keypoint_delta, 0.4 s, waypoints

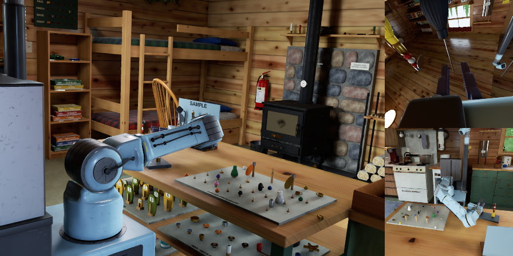R -129 311 1538, -97 -16 -21, 21 0 -98, 21. Base. Camera 432, 1 19 98, 100 -6 0

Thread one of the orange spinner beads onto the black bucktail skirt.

R547465472498552531488551529 B500499500
